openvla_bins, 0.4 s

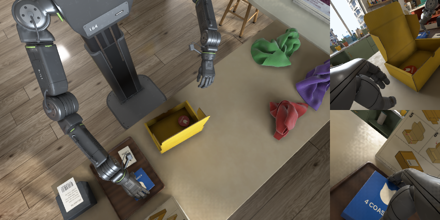R -112 328 866, 16 29 94, 65 69 -32, 81, tips 14 -14 101, 17 94 102, 3 92 104, -11 93 101, -23 87 86. L 164 -130 925, -22 59 78, -16 -81 57, 24, tips 12 -21 104, 17 -57 105, 3 -58 105, -10 -58 102, -23 -60 92. Base. Camera 944, -6 -38 -92

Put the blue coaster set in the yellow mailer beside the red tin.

123 85 101 126 131 131 253 127 127 128 128 128 128 128 128 128 128 127 128 128 128 128 128 128 128 128 128 128 76 128 128 128 128 128 128 128 128 128 128 128 128 128 128 128 128 128 128
